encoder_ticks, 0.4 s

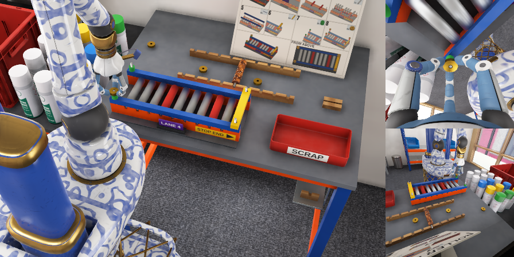R joints -56 10 -38 140 12 33 174, 329 94 101, -1 0 -100, -97 -24 1, 24, tips 0 -19 145, 19 9 146, -17 9 145. Torso joints 538. Base. Camera -529 -518 1077, 61 25 -75, 36 -93 -1
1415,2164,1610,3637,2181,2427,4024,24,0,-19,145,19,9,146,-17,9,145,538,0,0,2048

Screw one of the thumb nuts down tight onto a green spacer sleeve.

1085,2303,1225,3639,2445,2494,4036,9,0,-13,142,6,6,141,-7,5,141,538,0,0,2048
